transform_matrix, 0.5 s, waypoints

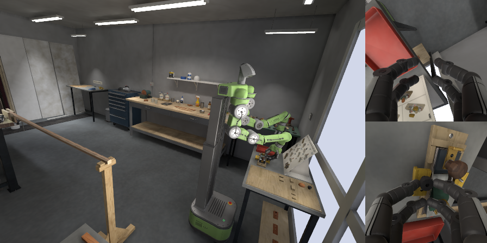R 379 110 53, -30 14 -94, -94 -19 27, 19, tips 18 -16 147, 18 19 147, -18 8 144, -18 -7 143. L 441 475 135, 0 0 -100, 54 84 -1, 26, tips 18 21 146, 18 -21 147, -18 -21 147, -18 21 147. Base. Camera 278 -1432 766, -44 84 -32, 87 49 8
right matrix: 0.146 -0.943 -0.299 0.379 -0.971 -0.194 0.138 0.110 -0.188 0.270 -0.944 0.053; gripper: 0.019; thumb: 0.018 -0.016 0.147; index: 0.018 0.019 0.147; middle: -0.018 0.008 0.144; ring: -0.018 -0.007 0.143
left matrix: -0.838 0.545 -0.004 0.441 0.545 0.838 -0.004 0.475 0.001 -0.005 -1.000 0.135; gripper: 0.026; thumb: 0.018 0.021 0.146; index: 0.018 -0.021 0.147; middle: -0.018 -0.021 0.147; ring: -0.018 0.021 0.147
base: 0.000 0.000 0.000

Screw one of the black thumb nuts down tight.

right matrix: -0.779 -0.603 -0.174 0.394 -0.622 0.778 0.088 0.103 0.082 0.177 -0.981 0.048; gripper: 0.005; thumb: 0.019 -0.009 0.144; index: 0.018 0.008 0.143; middle: -0.018 0.007 0.143
left matrix: -0.843 0.537 -0.004 0.441 0.537 0.843 -0.003 0.475 0.001 -0.004 -1.000 0.135
base: 0.000 0.000 0.001
